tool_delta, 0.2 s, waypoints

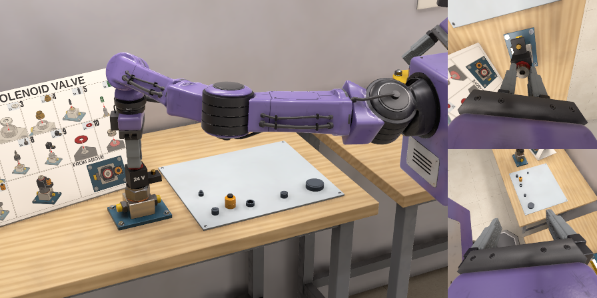R 420 609 1548, -74 67 -5, -18 -14 97, 94. L -215 793 1489, 0 100 0, 2 0 -100, 27. Base. Camera 1782, -1 46 89, 100 2 0

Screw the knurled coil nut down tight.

R500500500 L501500500500500500496 B500500500
